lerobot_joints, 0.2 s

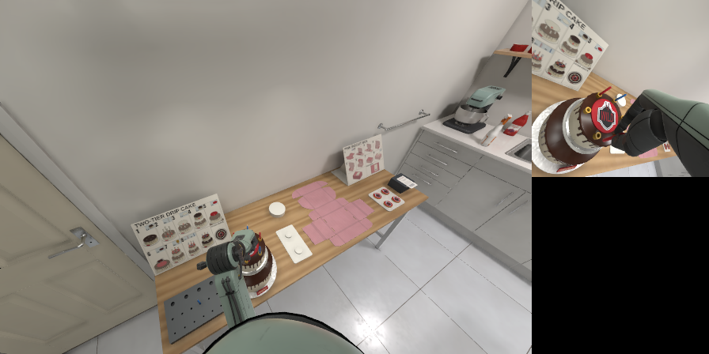R joints -38 -5 133 -27 -98 10, 441 166 1089, 5 -25 -97, 98 20 0, 0, tips 19 46 149, 22 67 151, 8 53 81, -13 50 73. Torso joints 829. Base. Head 13 42. Camera 112 19 1816, 72 17 -67, 22 -97 0
{"j1.pos": -37.9, "j2.pos": -4.7, "j3.pos": 133.0, "j4.pos": -27.2, "j5.pos": -97.5, "j6.pos": 10.4, "grip.pos": 0, "thumb_x.pos": 19.4, "thumb_y.pos": 45.5, "thumb_z.pos": 149.1, "index_x.pos": 22.0, "index_y.pos": 66.9, "index_z.pos": 150.6, "middle_x.pos": 7.9, "middle_y.pos": 52.9, "middle_z.pos": 81.2, "ring_x.pos": -13.2, "ring_y.pos": 49.7, "ring_z.pos": 72.7, "t1.pos": 828.8, "forward.pos": 0.0, "left.pos": 0.0, "turn_left.pos": 0.0, "pan.pos": 12.9, "tilt.pos": 42.0}

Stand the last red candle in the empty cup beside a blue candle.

{"j1.pos": -38.2, "j2.pos": -4.6, "j3.pos": 132.9, "j4.pos": -27.4, "j5.pos": -97.5, "j6.pos": 10.5, "grip.pos": 0, "thumb_x.pos": 20.3, "thumb_y.pos": 51.9, "thumb_z.pos": 147.4, "index_x.pos": 22.9, "index_y.pos": 60.5, "index_z.pos": 148.9, "middle_x.pos": 7.9, "middle_y.pos": 52.9, "middle_z.pos": 81.1, "ring_x.pos": -13.2, "ring_y.pos": 49.7, "ring_z.pos": 72.6, "t1.pos": 828.8, "forward.pos": -0.1, "left.pos": 0.0, "turn_left.pos": 0.0, "pan.pos": 12.8, "tilt.pos": 42.1}
